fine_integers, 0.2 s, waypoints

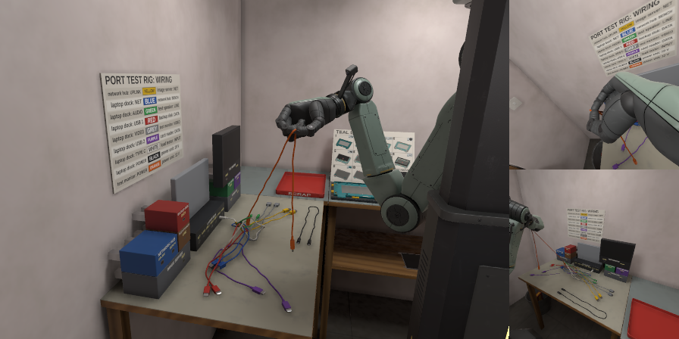R 36 406 414, -88 8 -47, 9 100 0, 0, tips 23 47 129, 25 61 130, 8 54 76, -14 52 67. Base. Camera -743 310 545, 94 23 -27, 24 -97 1
3582,40573,41370,-912,-20568,-531,0,2269,4701,12861,2530,6142,13045,841,5375,7601,-1353,5220,6686,0,0,0

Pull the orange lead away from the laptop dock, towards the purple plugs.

3554,40531,41322,-1058,-20586,-628,0,2298,5200,12629,2641,5622,12762,840,5349,7627,-1350,5153,6729,1,0,5
